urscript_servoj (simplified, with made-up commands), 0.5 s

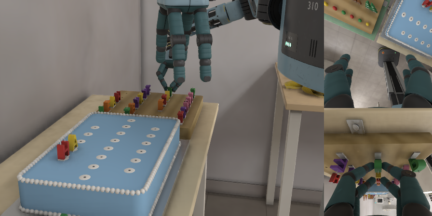R joints 93 108 -115 77 -49 77 -19, 291 -560 932, 24 54 -81, -92 40 0, 11, tips 19 -13 131, 19 14 132, -19 12 131, -19 -13 131. L joints 130 50 -110 100 -63 97 -43, 451 224 1185, 0 0 -100, 0 -100 0, 112, tips 19 66 131, 19 -66 131, -19 -66 131, -19 66 131. Torso joints 746. Base. Camera 603 815 1314, -19 -93 -31, -98 20 1
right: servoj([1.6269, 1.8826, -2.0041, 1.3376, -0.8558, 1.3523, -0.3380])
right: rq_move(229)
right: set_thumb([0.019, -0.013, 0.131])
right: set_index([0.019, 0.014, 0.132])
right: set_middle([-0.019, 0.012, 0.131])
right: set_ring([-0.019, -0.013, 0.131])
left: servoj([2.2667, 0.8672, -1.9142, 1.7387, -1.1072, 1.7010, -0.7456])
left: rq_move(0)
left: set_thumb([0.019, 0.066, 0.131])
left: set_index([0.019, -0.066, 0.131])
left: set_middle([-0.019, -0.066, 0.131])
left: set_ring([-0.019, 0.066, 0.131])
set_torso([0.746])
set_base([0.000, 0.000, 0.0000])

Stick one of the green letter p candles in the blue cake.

right: servoj([1.6716, 1.9602, -1.8019, 1.4330, -0.9630, 1.5196, -0.1735])
right: rq_move(255)
right: set_thumb([0.019, 0.011, 0.118])
right: set_index([0.019, -0.023, 0.109])
right: set_middle([-0.019, -0.020, 0.111])
right: set_ring([-0.019, 0.020, 0.111])
left: servoj([2.2628, 0.8709, -1.9170, 1.7453, -1.1114, 1.6947, -0.7443])
set_torso([0.749])
set_base([0.000, 0.000, -0.0002])
